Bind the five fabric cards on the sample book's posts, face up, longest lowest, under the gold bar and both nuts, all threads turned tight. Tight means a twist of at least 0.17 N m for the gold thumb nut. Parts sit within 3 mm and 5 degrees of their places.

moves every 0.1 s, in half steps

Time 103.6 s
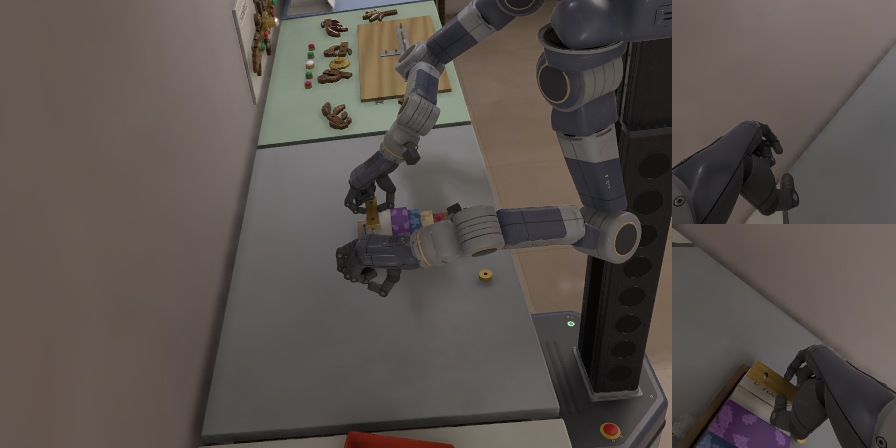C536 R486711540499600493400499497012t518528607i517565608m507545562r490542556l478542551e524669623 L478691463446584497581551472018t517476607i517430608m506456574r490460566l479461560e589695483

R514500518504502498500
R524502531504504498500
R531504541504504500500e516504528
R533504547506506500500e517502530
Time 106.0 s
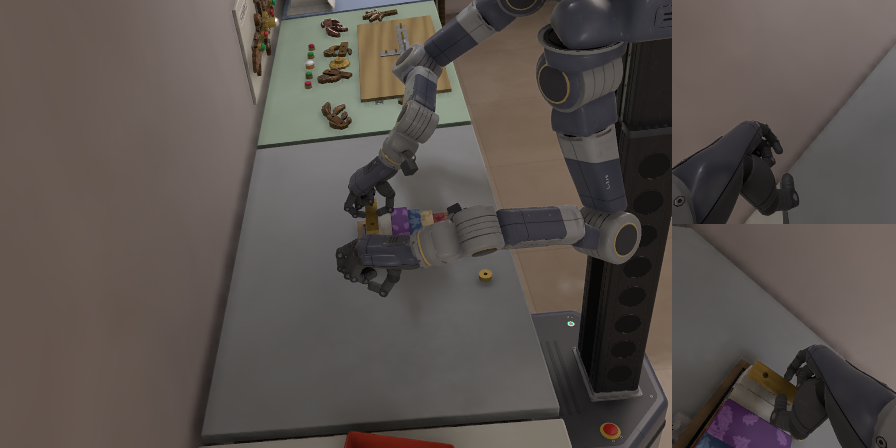C536 R486714541500600500400500500012t517528607i517565608m507545562r490542556l478542551e522669619 L478691463446584497581551472018t517476607i517430608m506456574r490460566l479461560e589695483

hold
R503502501498500501500
R503504501496498502500
R503504501
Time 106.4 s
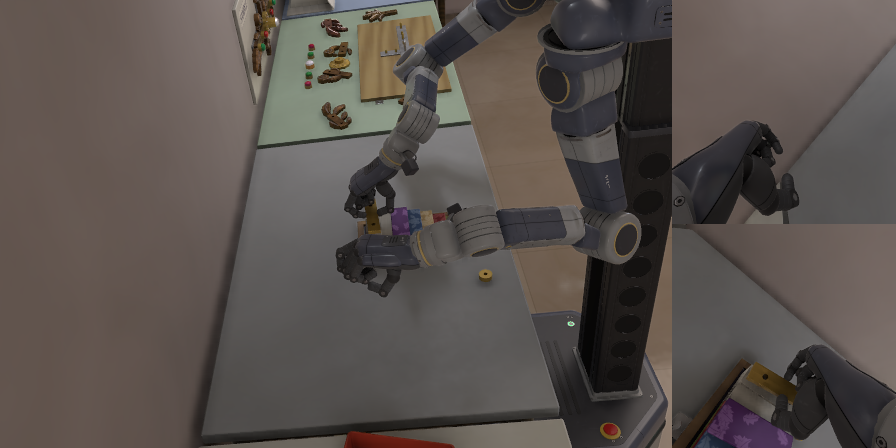C536 R486714541500600499400500499012t516528607i517565608m507545562r490543556l478542551e523670620 L478691462446584497581551472018t517476607i517430608m506456574r490460566l479461560e589695483

R501504502
R501506502
R501506502
R503506501
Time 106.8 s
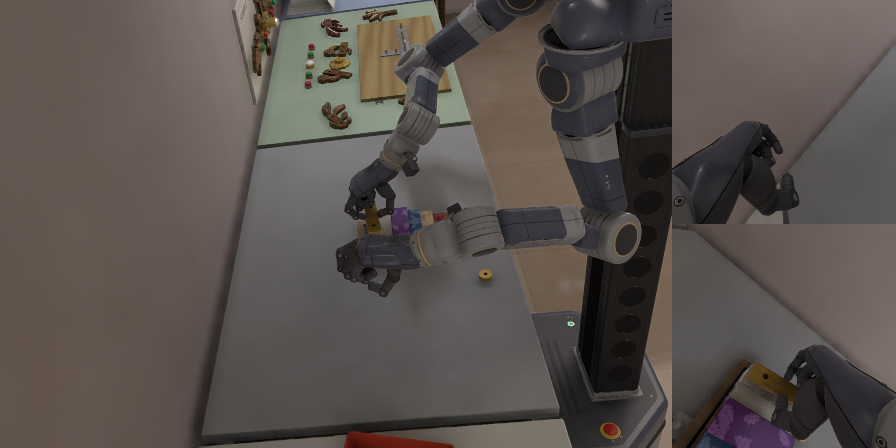C536 R486715541500600498400499499012t516528607i517565608m507545562r490543556l478542551e523670620 L478691463446584497581551472018t517476607i517430608m506456574r490460566l479461560e589695483

R503510503
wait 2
Rt501510496
hold
R503508501
R503512501
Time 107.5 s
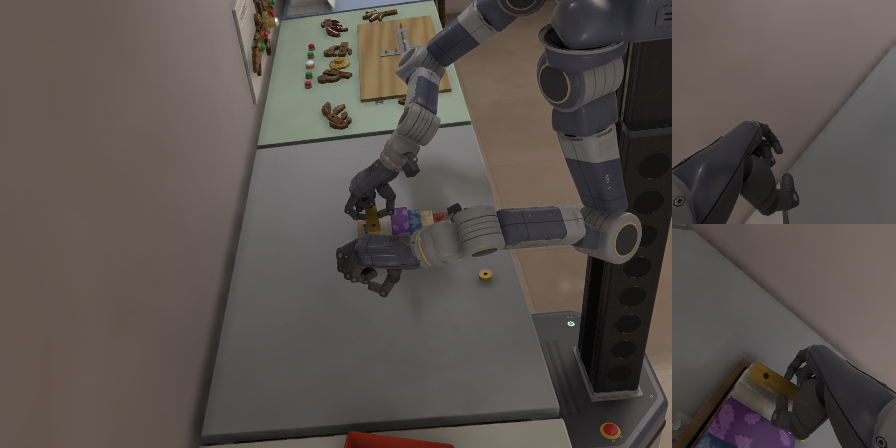C536 R486716541499600498400499499012t516528606i517565607m507545562r490543556l478542551e524670620 L478691463446584497581551472018t517476607i517430608m506456574r490460566l479461560e589695483

R503516501
R503522501
R503522501t501507498i501491497
R503518503t500502500i500498499
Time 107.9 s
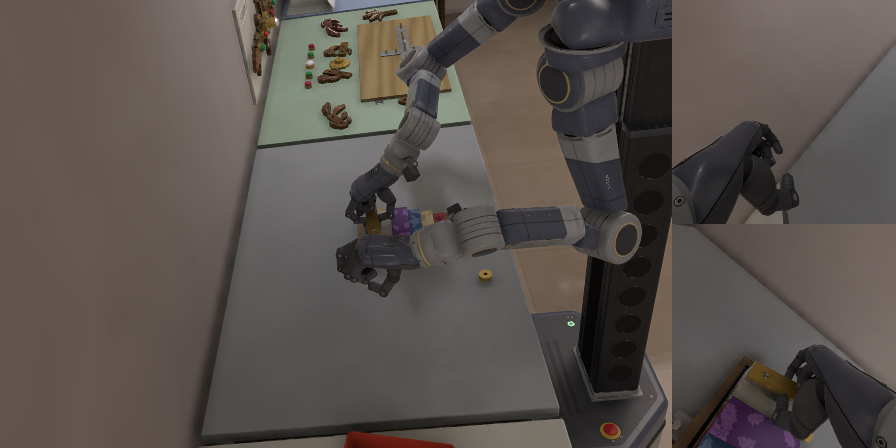C536 R486718541500600498400500499011t516529605i518564607m507545562r490543556l478542551e524671620 L478691463446584497581551472018t517476607i517430608m506456574r490460566l479461560e589695483

R503510503t500498501i500502501
Rt499497501i499503501
Rt499496501
Ri500501500
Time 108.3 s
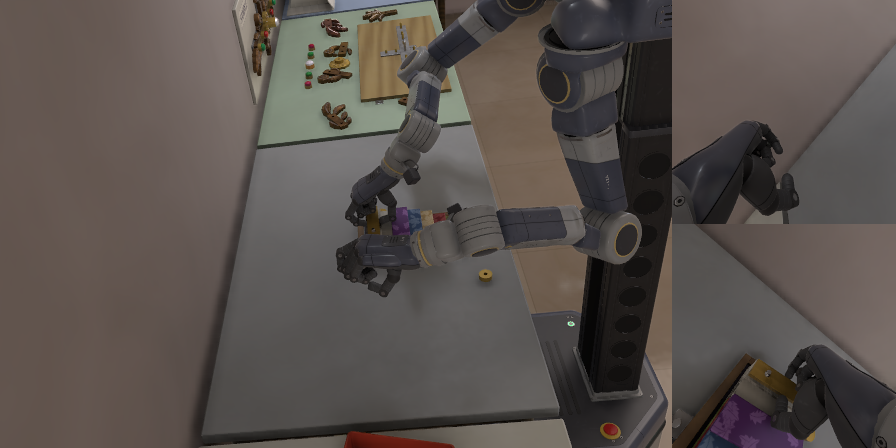C536 R486720541500600499400500499015t516526606i517567607m507545562r490543556l478542551e525672620 L478691463446584497581551472018t517476607i517430608m506456574r490460566l479461560e589695483

Ri500501500
Ri500501500m500499502r500499502l500499501
Rt501500500m500498507r500498504l500499503
Rm500498507r500497505l501497504 L502500499
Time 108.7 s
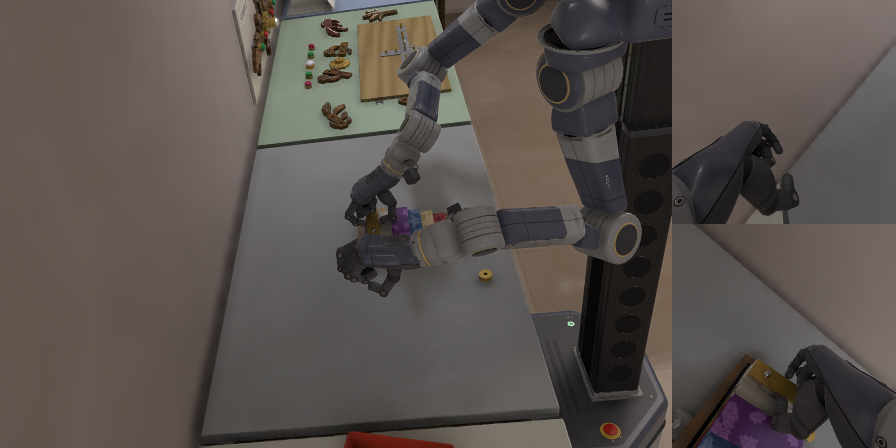C536 R486720541500600498400500499016t516525606i517568607m507544565r490542558l478541552e525672620 L478691462446584497581551472018t517476607i517430608m506456574r490460566l479461560e589695483

Rm500499507r500499506l501498505 L502498490498500501500
Rm500500505l500499502 L501492478
Rm500500504r500500504l500500502 L503482455497498499500
Rl500500502 L501476436496498500500
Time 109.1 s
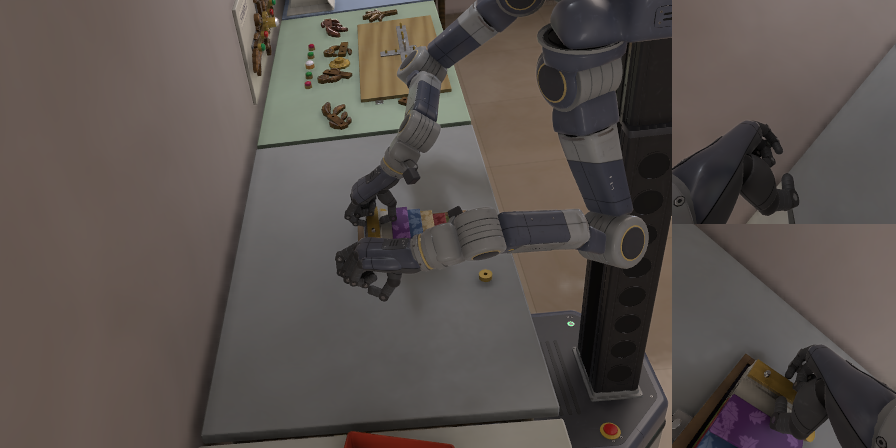C536 R486720541500600498400500499016t516525606i517568607m507543572r490541563l478539556e525672620 L478690459446584496581551472018t517476607i517430608m506456574r490460566l479461560e590693475

Rr500500502 L499474426494498500500
Rl500500502 L500474428494498500500e500470433
L502478447e497478456
Rl501500501 L501486471498500501500
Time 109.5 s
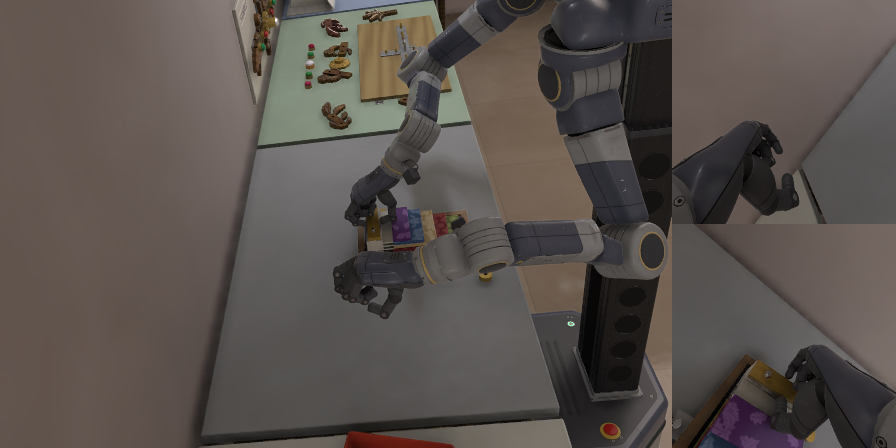C536 R486720540500600498400500499016t516525606i517568607m507543574r490541566l478539558e525672620 L478684442446584492582549471018t517476607i517430608m506456574r490460566l479461560e591687461

Rl501500501 L502494488
L501498497498500501500
L503498501
hold
hold
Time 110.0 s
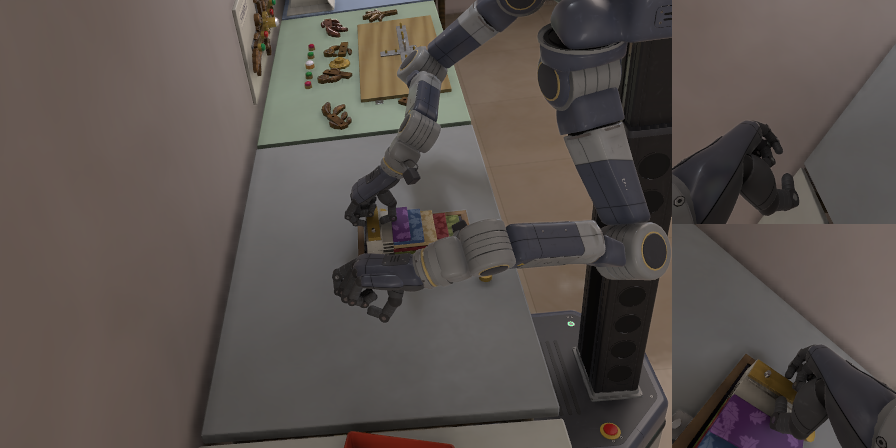C536 R486720541500600498400500499016t516525606i517568607m507543574r490541566l479539559e525672620 L478684440446584491582549470018t517476607i517430608m506456574r490460566l479461560e591686459

hold
R501488502
R501472502e489488500
R501450502e482480499
R502432504e480476498
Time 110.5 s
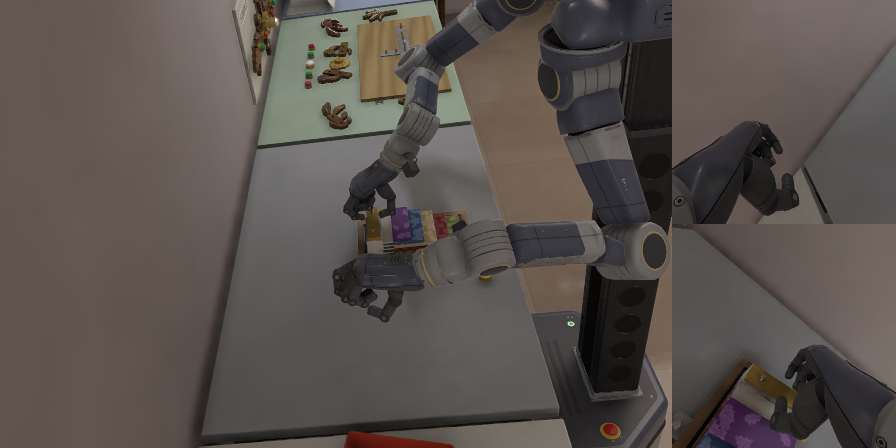C536 R486714541500600498400500499016t516525606i517568607m507543574r490541566l479539559e523669620 L478684440446584491582549470018t517476607i517430608m506456574r490460566l479461560e591686460

R503422501e476474495
R503424501e475474493
R503442501e482480493
R501464502e490486496
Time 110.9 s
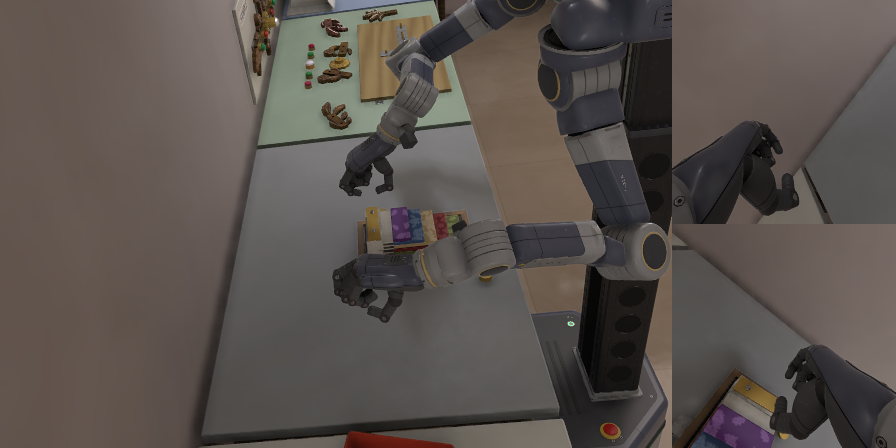C536 R486700541499600498400499499016t516525606i517568607m507543574r490541566l479539559e518664619 L478684440446584491582549470018t517476607i517430608m506456574r490460566l479461560e591686459

R501484502
hold
hold
hold
R504500500
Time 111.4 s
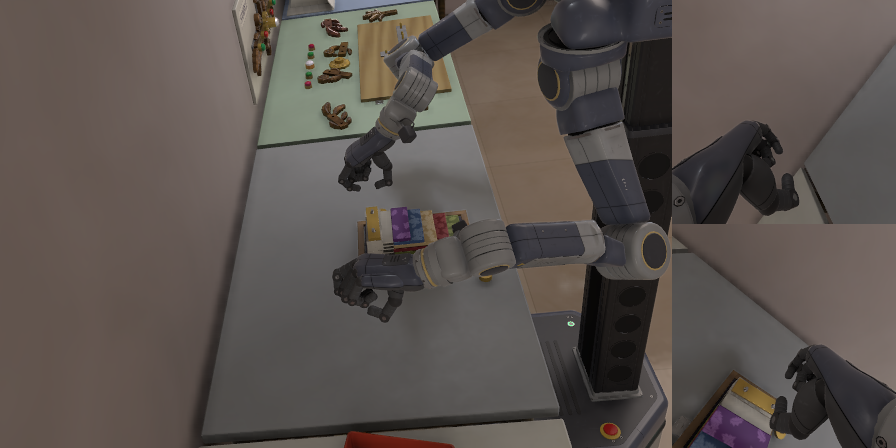C536 R486697541500600498400500499016t516525606i517568607m507543574r490541566l479539559e518663619 L478684440446584491582549470018t517476607i517430608m506456574r490460566l479461560e591686460

R506500500497498499500
R509502496496496500500e514520503
R512504493494494500500e526534500
R516504491492492501500e534542499
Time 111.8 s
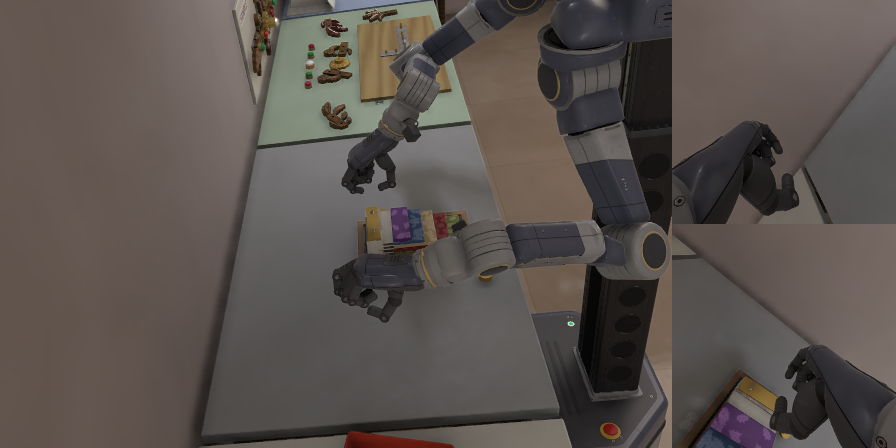C536 R488698539500600496400500496016t516525606i517568607m507543574r490541566l479539559e520667619 L478684440446584491582549470018t517476607i517430608m506456574r490460566l479461560e591686460

R518502490491490504500e541546500
R518502490489490505500e549552499
R518498492487490505500e559556497
R518496497488492507500e567556493
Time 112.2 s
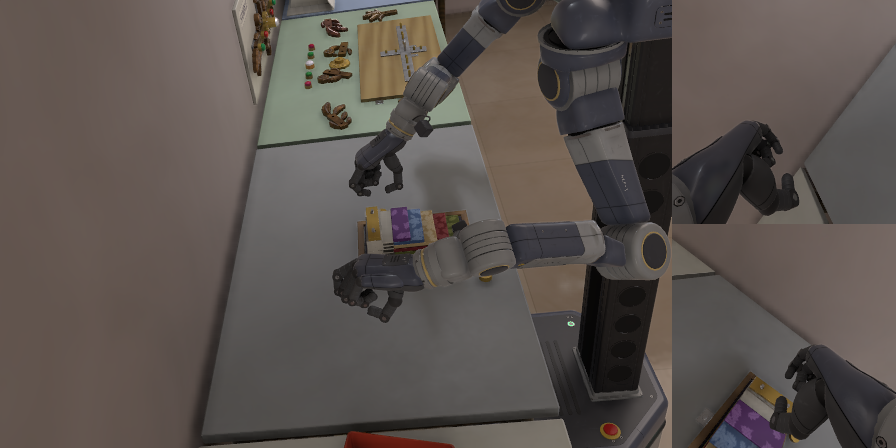C536 R492698536497599486401496488016t516525606i517568607m507543574r490541566l479539559e531678618 L478684440446584491582549470018t517476607i517430608m506456574r490460566l479461560e591686460

R514494503489494509500e576556490
R510492509489498511500e583554485
R509490516492500512500e588548482
R508490525494502511500e593542478
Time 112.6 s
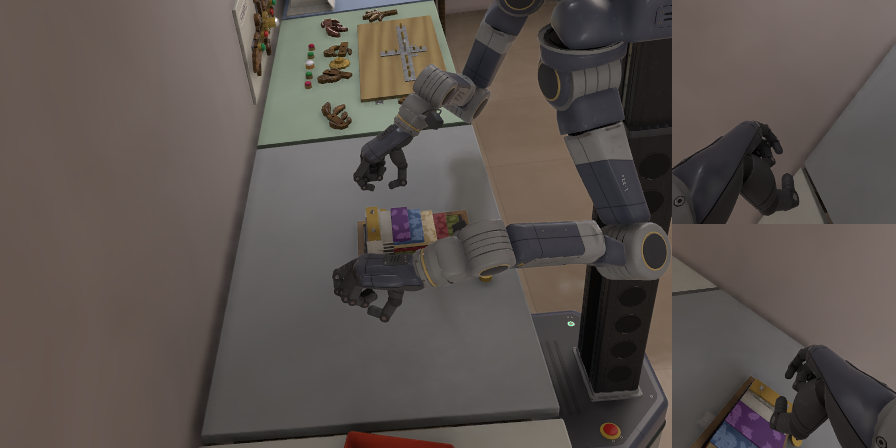C536 R493696538490597479402487487016t516525606i517568607m507543574r490541566l479539559e549690615 L478684440446584491582549470018t517476607i517430608m506456574r490460566l479461560e591686459

R506492534497506512500e596536475
R505494542498510512500e594528471
R506496545502510510500e591520468
R506498550506510508500e586512468
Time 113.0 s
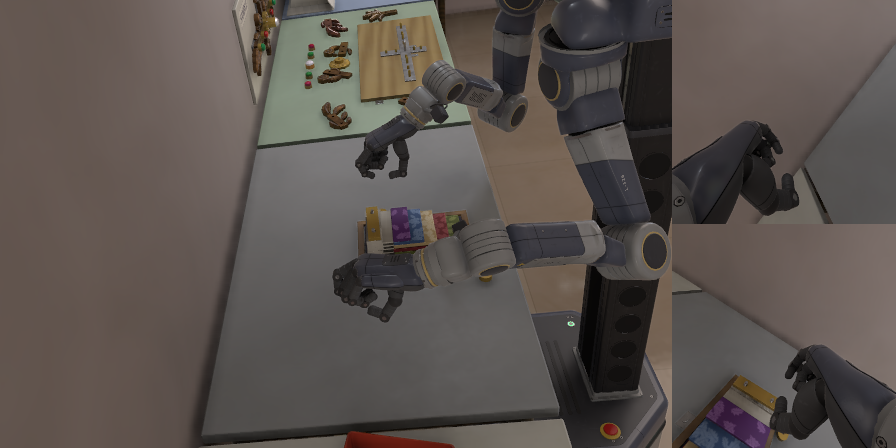C536 R494695547481596480402479493016t516525606i517568607m507543574r490541566l479539559e569696609 L478684440446584491582549470018t517476607i517430608m506456574r490460566l479461560e591686459

R509500553508512508500e578506469
R511502552509512507500e571500472
R512504549510510504500e561496474
R512504543510508502500e551494476
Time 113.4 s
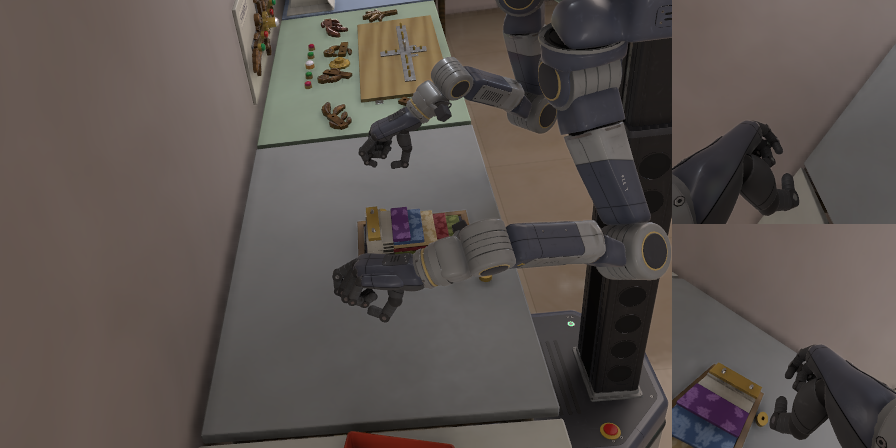C536 R495695558476596489403476499016t516525606i517568607m507543574r490541566l479539559e586696602 L478684440446584491582549470018t517476607i517430608m506456574r490460566l479461560e591686459

R511502537507508501500e539494479
R509502527507506501500e529496486
R505502517
R504500509
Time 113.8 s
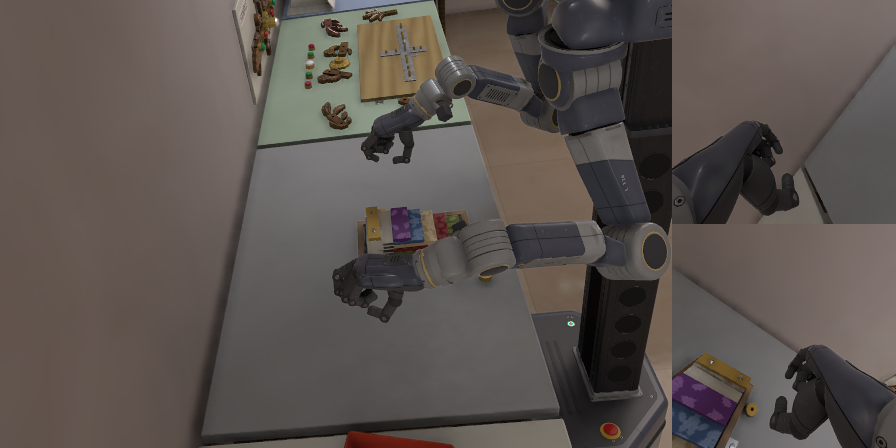C536 R497696563475597494403475502016t516525606i517568607m507543574r490541566l479539559e592695599 L478684440446584491582549470018t517476607i517430608m506456574r490460566l479461560e591686459

hold
hold
R503500501t501499500i500501500
R500508500501500497500i500502500
R496518502502502495500
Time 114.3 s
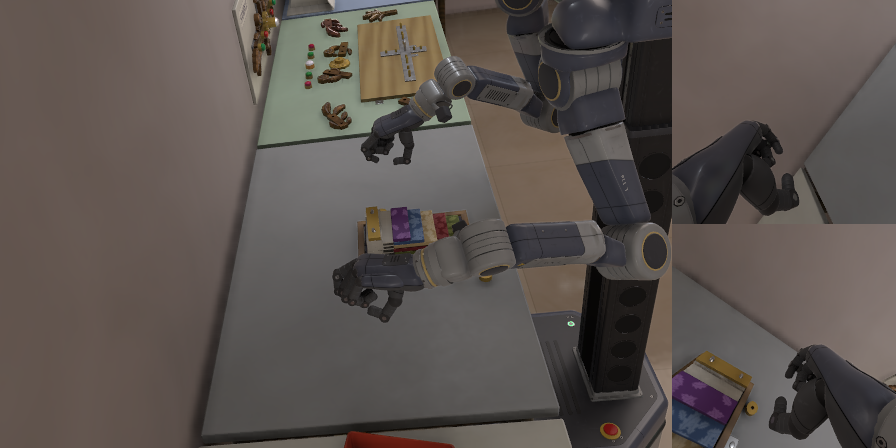C536 R496697563476597494403476502017t517524606i517570607m507543574r490541566l479539559e592695599 L478684440446584491582549470018t517476607i517430608m506456574r490460566l479461560e591686459

R490536502502502490500
R486554502503500486500
R481572501506500482500
R481580501505500481500
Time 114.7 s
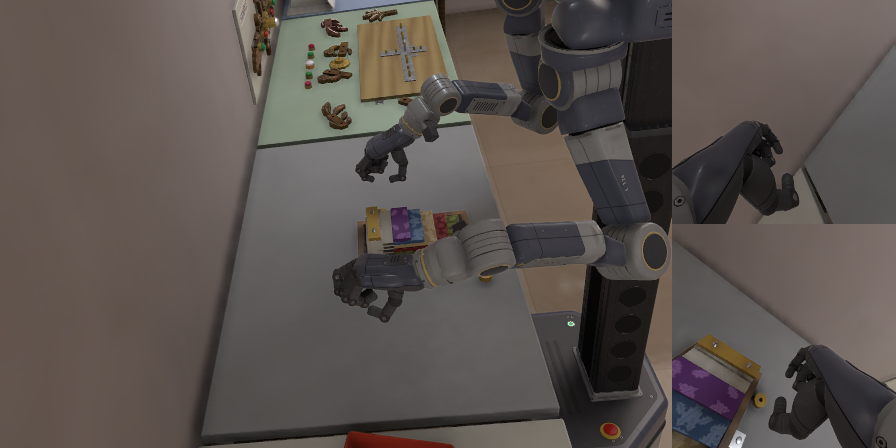C536 R493711563488599498401488502017t517524606i517570607m507543574r490541566l479539559e587696601 L478684440446584491582549470018t517476607i517430608m506456574r490460566l479461560e591686459

R486574502505500481500
R492562501504500483500
R498544501502500488500
R501526502501500493500
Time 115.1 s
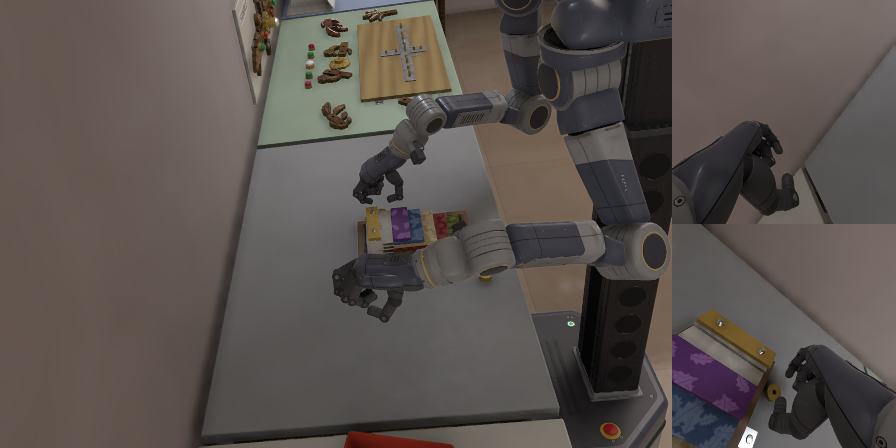C536 R491723564499600500400499502017t517524606i517570607m507543574r490541566l479539559e582697604 L478684440446584491582549470018t517476607i517430608m506456574r490460566l479461560e591686459

R503512501
hold
R501498502
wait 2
R501504502500496500500
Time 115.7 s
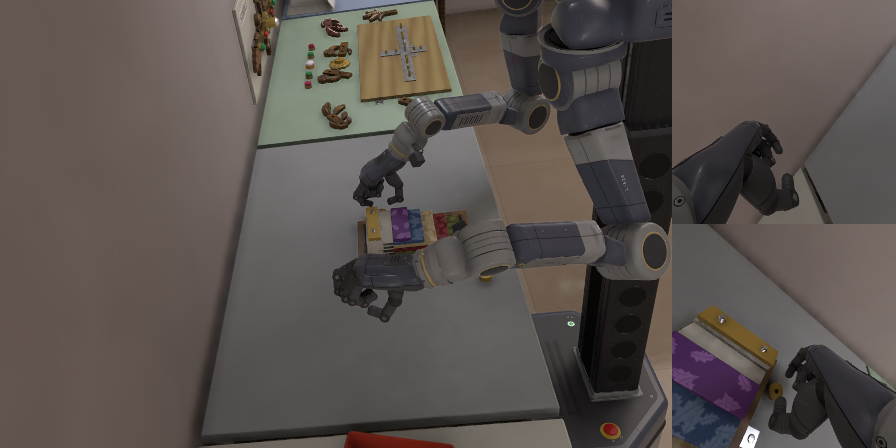C536 R491724564500600501400500501017t517524606i517570607m507543574r490541566l479539559e581697604 L478684440446584491582549470018t517476607i517430608m506456574r490460566l479461560e591686459

R501510502498492501500
R501518502498490501500
R503524501500490500500
R503524501500492500500
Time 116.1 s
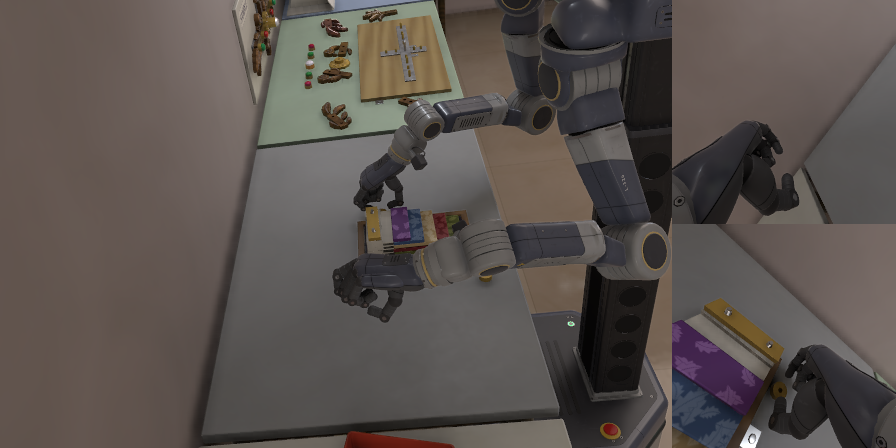C536 R491728564500600500400500495017t517524606i517570607m507543574r490541566l479539559e584697602 L478684440446584491582549470018t517476607i517430608m506456574r490460566l479461560e591686459

R503518501t500504500i500496500
R501510502t500505500
R502506504i500496500
Ri500496500
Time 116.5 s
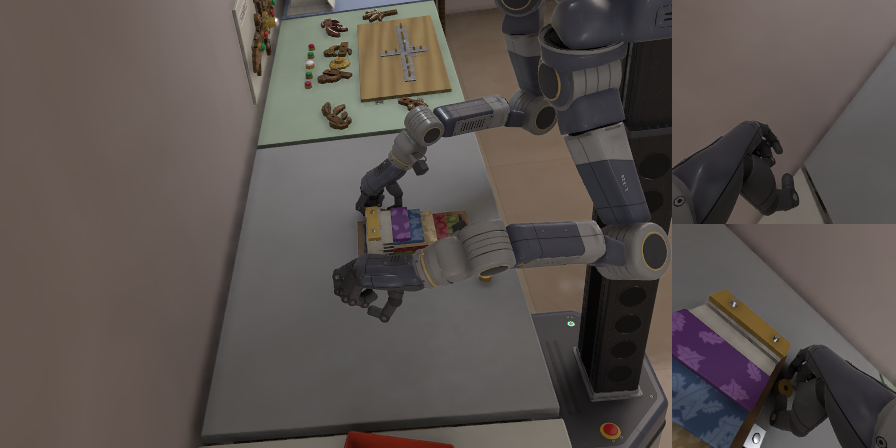C536 R491731564500600500400500493012t517528606i517567607m507543574r490541566l479539559e586696601 L478684440446584491582549470018t517476607i517430608m506456574r490460566l479461560e591686459

Rt500497500i500499500
Rt500500499i501497499m500500499r500500499l500500499
Rt500504498i501495497m500500497r500500497l500500497
Rt500507498i501494497
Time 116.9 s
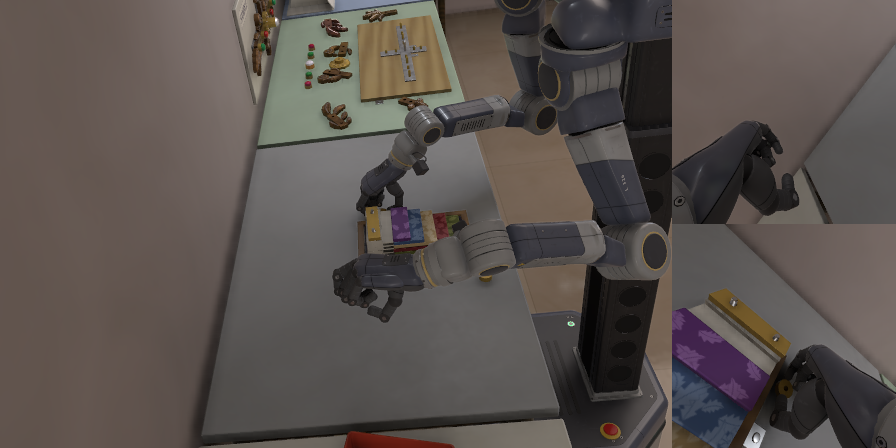C536 R491731564500600500400500493012t517528605i518565607m507543573r490541565l479539558e586696601 L478684440446584491582549470018t517476607i517430608m506456574r490460566l479461560e591686459

Rt501507498i501493498m500500497r500500497l501500497
Rt501507498m500500497r500500497l501501498
Rm500500497l501501498
R501498502m500500497r500500497l500500498
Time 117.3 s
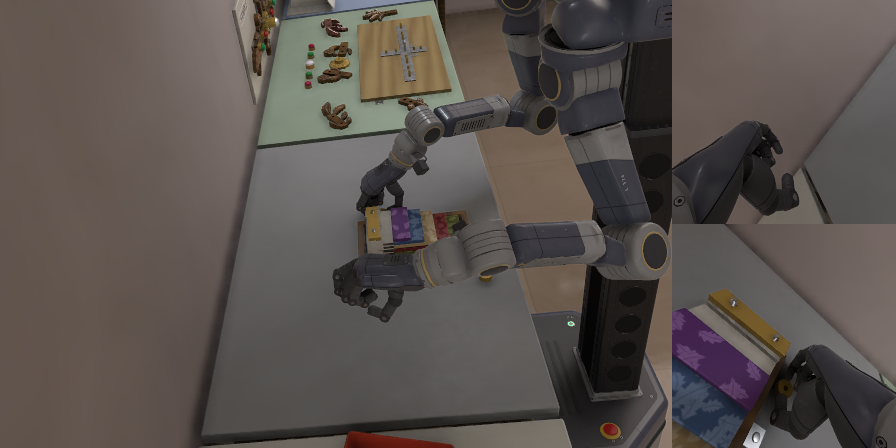C536 R491731564500600500400500493011t518528606i518565608m507543569r490541561l479540555e586696601 L478684440446584491582549470018t517476607i517430608m506456574r490460566l479461560e591686459

R501490502
R500474500m500500497r500500497l500500498
R503450501
R503430501500496500500
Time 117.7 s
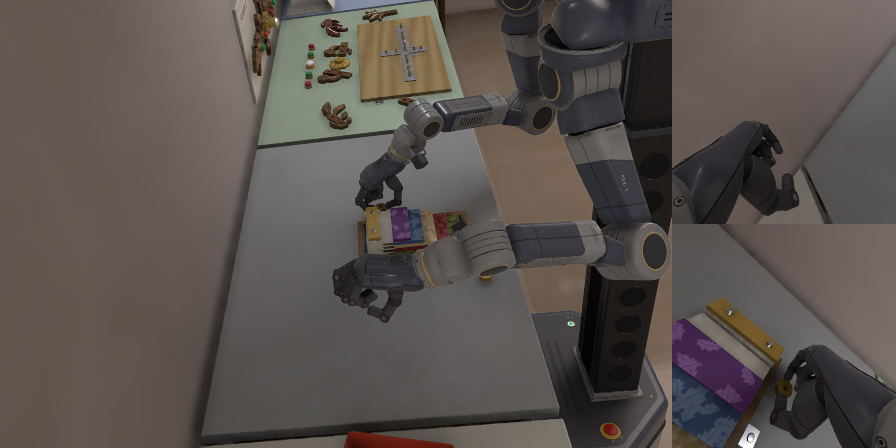C536 R491727564500600500400500493011t518528606i518565608m507543566r491540558l479540553e583697603 L478684440446584491582549470018t517476607i517430608m506456574r490460566l479461560e591686459

R499434498500484500500m500501498r499501498l500501499
R497448497500470500500
R497466499500464500500
R496480500500464500500m500501499r500502499l500501499
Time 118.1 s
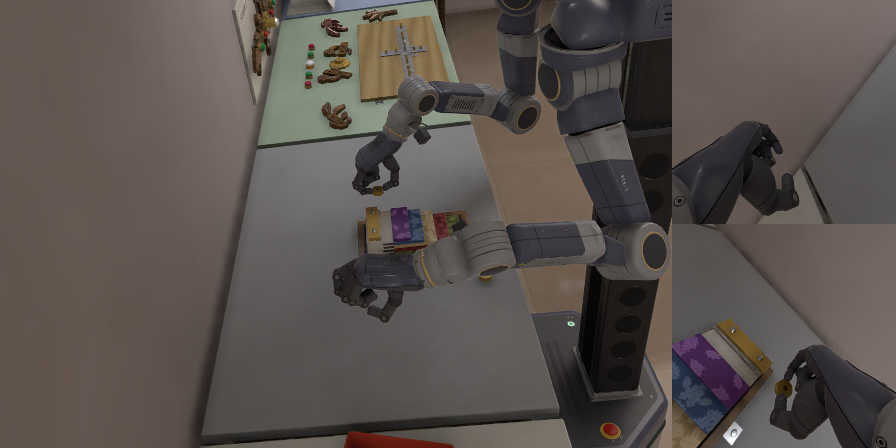C536 R491713563500600500403500474011t518528606i518565608m507544563r490541556l479541552e576697606 L478684440446584491582549470018t517476607i517430608m506456574r490460566l479461560e591686459

R495488498500464500500
R497492497500464500500e475496519
R497494499498466501500
R496494500498466501500
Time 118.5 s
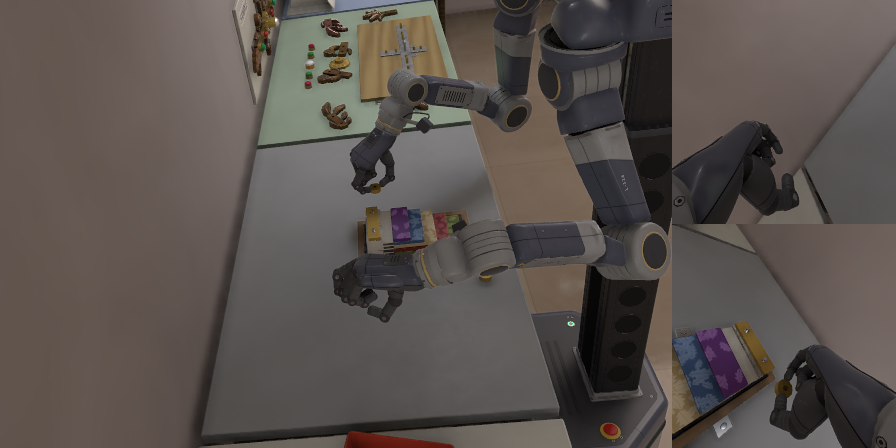C536 R489712562499600500414500449012t518528606i518565608m507545563r490543556l478542551e571696610 L478684440446584491582549470018t517476607i517430608m506456574r490460566l479461560e591686459

R497494497499464498500
R497494497499464498500
R495494498500464500500
R495496498500464500500
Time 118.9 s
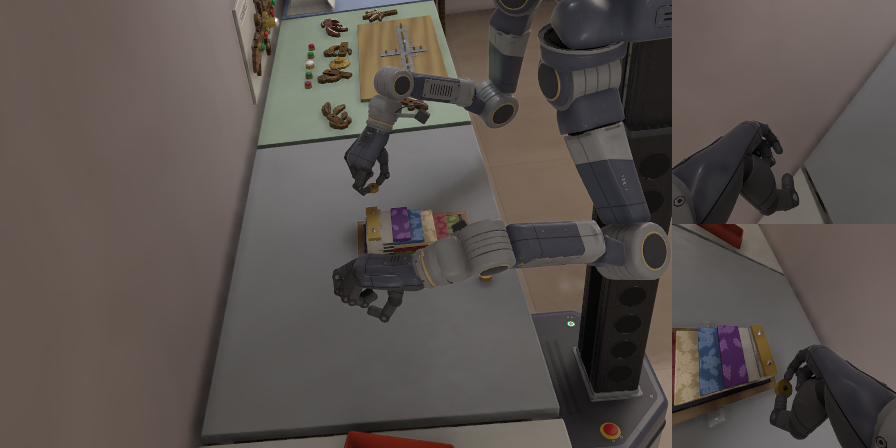C536 R488710561500600500431500428012t518528606i518565608m507545563r490543556l478542551e564694614 L478684440446584491582549470018t517476607i517430608m506456574r490460566l479461560e591686459

R495496498498464501500
R494498496498464501500
R493500494500464500500
R493502494500464500500
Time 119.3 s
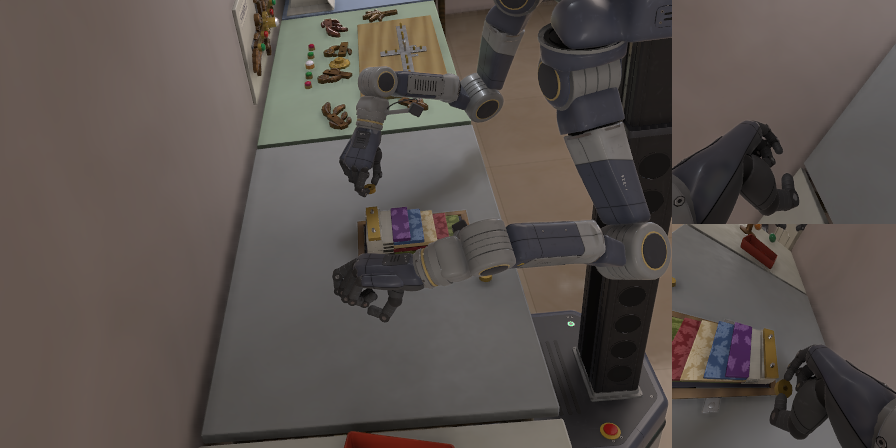C536 R486710560500600500454500411012t518528606i518565608m507545563r490543556l478542551e556692619 L478684440446584491582549470018t517476607i517430608m506456574r490460566l479461560e591686460

R493502494500464500500
R493504494500466500500
R494504496500474500500
R497502497498482501500
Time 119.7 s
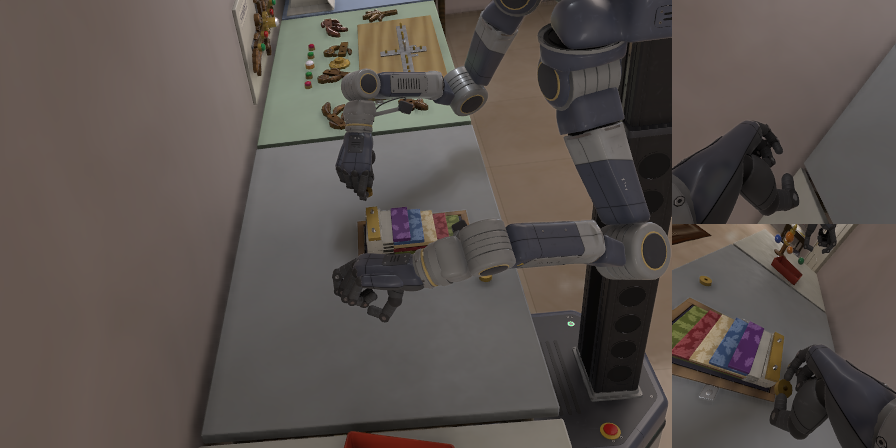C536 R485711559500600500475500403012t518528606i518565608m507545563r490543556l478542551e548688621 L478684440446584491582549470018t517476607i517430608m506456574r490460566l479461560e591686460

hold
R500500500500498500500
hold
hold
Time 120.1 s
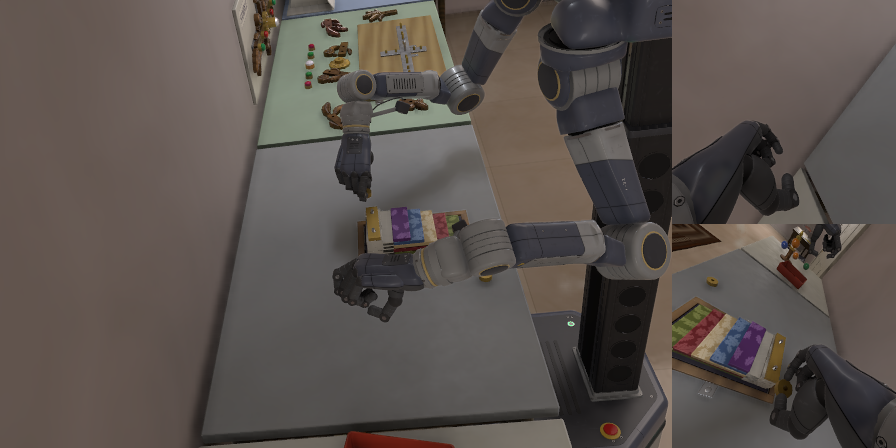C536 R484711558500600500481500402012t518528606i518565608m507545563r490543556l478542551e547687622 L478684440446584491582549470018t517476607i517430608m506456574r490460566l479461560e591686460

R504500494
R507502482
R510504467e490496498
R511504460e487496495
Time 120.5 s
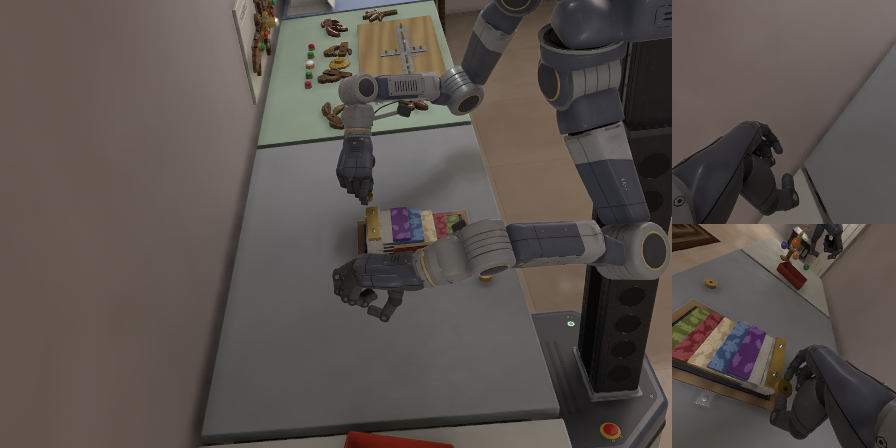C536 R485712555500600500480500402012t518528606i518565608m507545563r490543556l478542551e546687621 L478684440446584491582549470018t517476607i517430608m506456574r490460566l479461560e591686460

R509502466
R508502477
R504500490
hold
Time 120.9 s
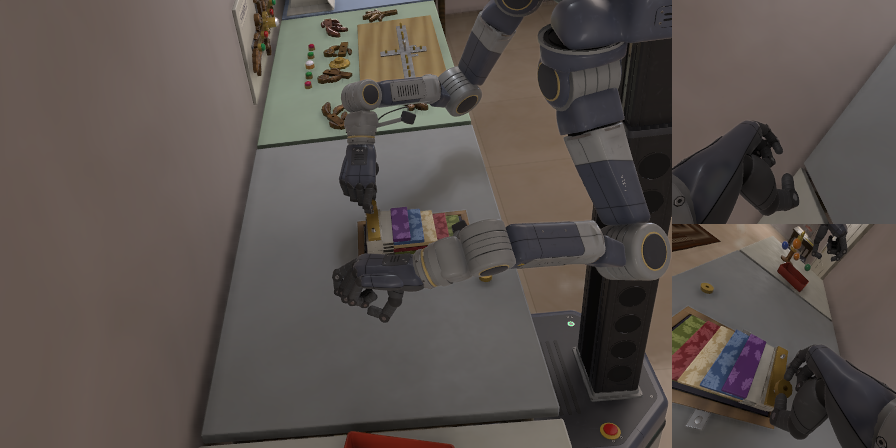C536 R486713548500600500481500402012t518528606i518565608m507545563r490543556l478542551e545687619 L478684440446584491582549470018t517476607i517430608m506456574r490460566l479461560e591686459

hold
R503502501
R504506500
R503506501
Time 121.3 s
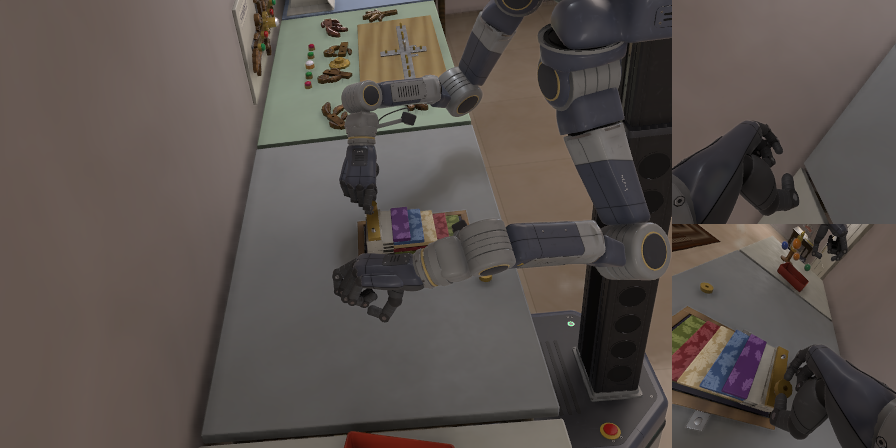C536 R486713548500600500480500402012t518528606i518565608m507545563r490543556l478542551e545687619 L478684440446584491582549470018t517476607i517430608m506456574r490460566l479461560e591686459

R501504502
R501504502
R503504501
R503506501
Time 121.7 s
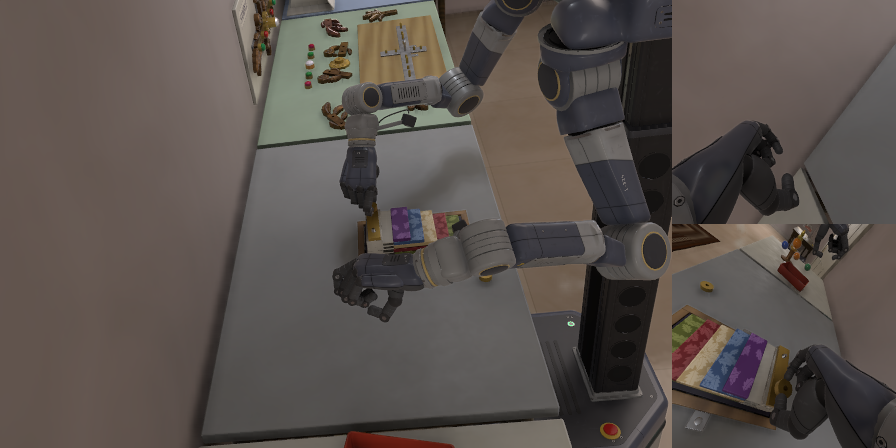C536 R486714548500600500480500402012t518528606i518565608m507545563r490543556l478542551e546687619 L478684440446584491582549470018t517476607i517430608m506456574r490460566l479461560e591686459

R503508501
hold
hold
R501504502500530500500
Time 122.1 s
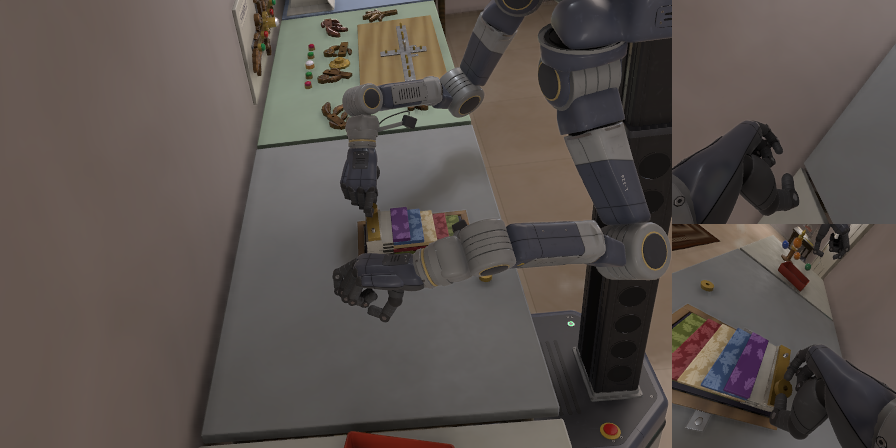C536 R486715548500600500481500402012t518528606i518565608m507545563r490543556l478542551e546688619 L478684440446584491582549470018t517476607i517430608m506456574r490460566l479461560e591686459

R501504502500562500500
R503504501500586500500
R503504501500598500500
R503504501500604500500
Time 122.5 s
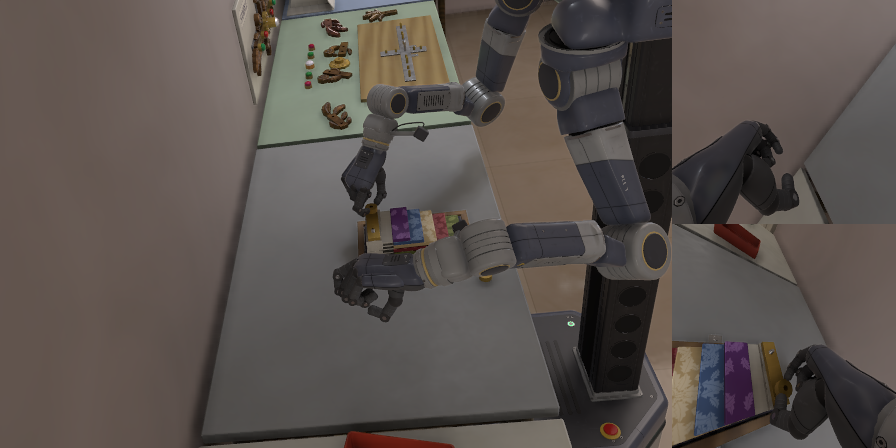C536 R486715548500600500430500429012t518528606i518565608m507545563r490543556l478542551e558693613 L478684440446584491582549470018t517476607i517430608m506456574r490460566l479461560e591686459

R503504501499606498500
R503504501500606500500
R503504501500606500500
R501504502500606500500
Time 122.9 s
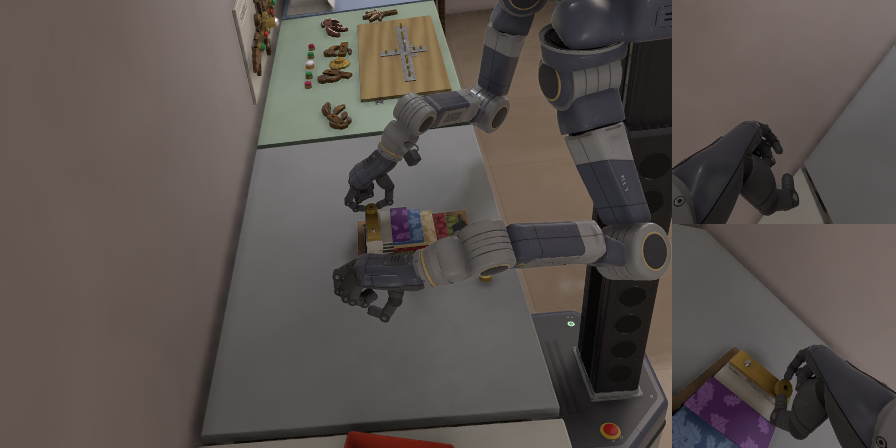C536 R486715548500600500400500500012t518529606i518565608m507545563r490543556l478542551e557694607 L478684440446584491582549470018t517476607i517430608m506456574r490460566l479461560e591686459

R501504502500604500500e425474456
R501504502500592500500
R501502502500576500500t500505498i501494497
R503502503502546499500t500502499i500498499
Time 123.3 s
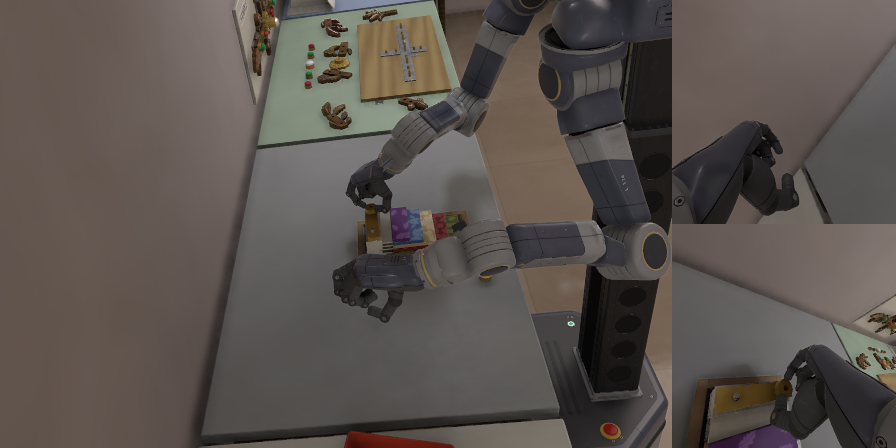C536 R486715548500600499422500562012t518528606i518565608m507545563r490543556l478542551e544689597 L478684440446584491582549470018t517476607i517430608m506456574r490460566l479461560e591686459

R503502503502514499500t500499500i500501500
R503502503500472500500t500497500i500502500
R503502503500436500500t500496501i500503500
R503500503500410500500t500497500
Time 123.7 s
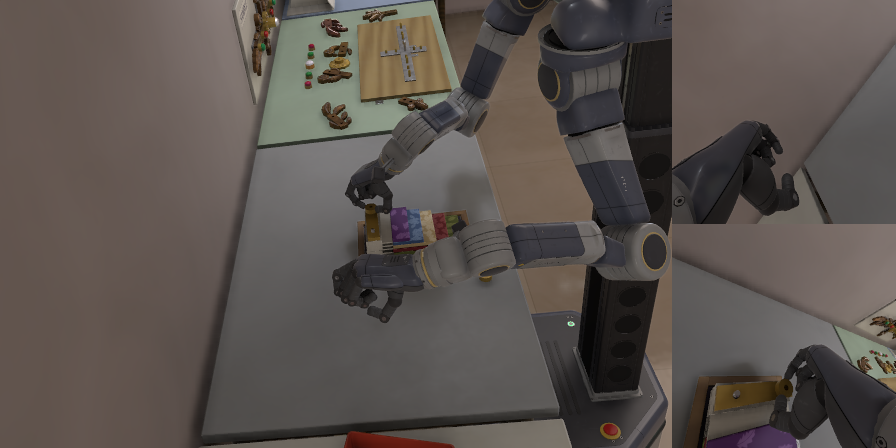C536 R486716548500600500412500548015t517526606i518568607m507545563r490543556l478542551e547690600 L478684440446584491582549470018t517476607i517430608m506456574r490460566l479461560e591686460

R503498501500396500500t500499500m500500501
R503498501498394501500m500499505r500499502l500499501e564518544
R503498501498394501500m500498507r500498506l501498505
R501498502498394501500m500499507
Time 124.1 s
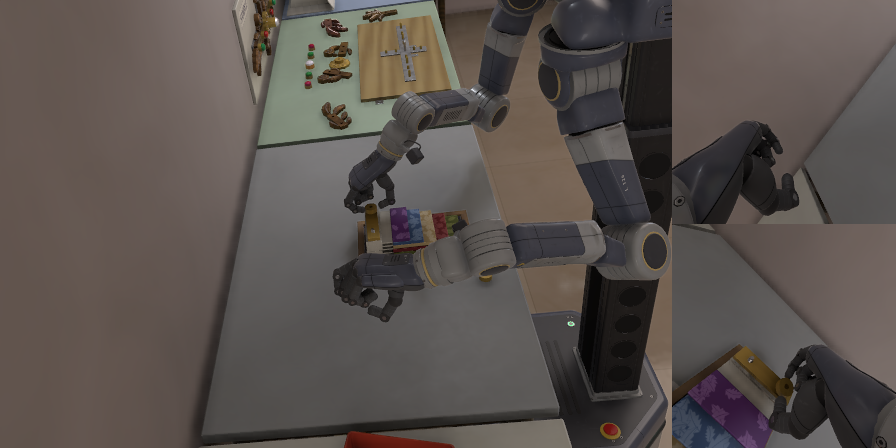C536 R487716548501600500404501472016t518525606i518569607m507544567r490542558l478541552e560694609 L478684440446584491582549470018t517476607i517430608m506456574r490460566l479461560e591686459

R501498502498396501500m500500505r500499503l500499503
R499500503500394500500r500500502l500500502
R501500502500390500500m500500502r500500502
R502500504500390500500m500500502l500500502
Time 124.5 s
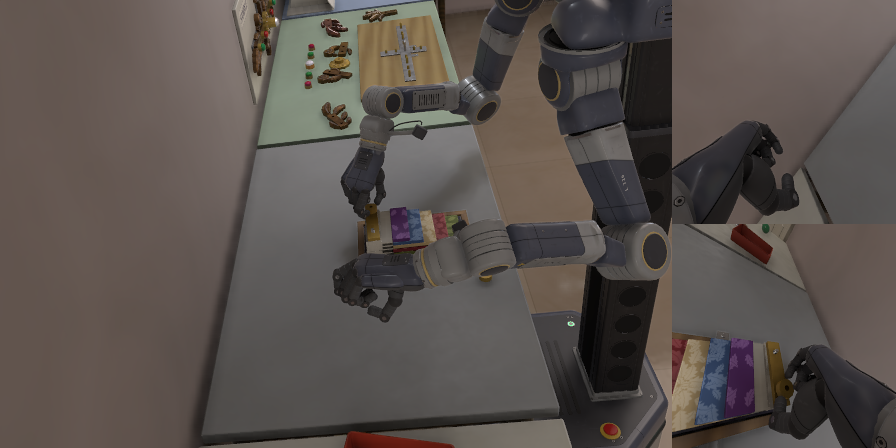C536 R486716548500600501444501417016t518525606i518569607m507544572r490541562l478540556e553691616 L478684440446584491582549470018t517476607i517430608m506456574r490460566l479461560e591686459

R502498504498390501500i499500500r500500502l500500502
R503498501499388498500r500500502
R503498501499388498500r500500502l500500502
R501496502499390498500
